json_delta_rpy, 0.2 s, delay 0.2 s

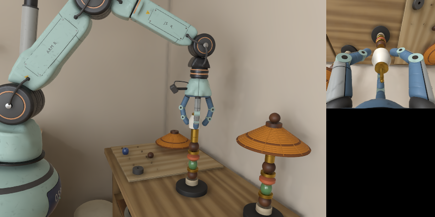R 526 -17 1066, -1 0 -100, 30 95 0, 51, tips 0 -33 146, 28 16 146, -29 17 147. Base. Camera 256 -797 1265, 19 96 -19, 98 -19 3

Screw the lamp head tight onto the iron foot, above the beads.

{"arm": {"position": {"x": 0.1, "y": 0.2, "z": 0.6}, "rotation": {"roll": 0.5, "pitch": -0.2, "yaw": 22.1}, "grip": 0.35}}
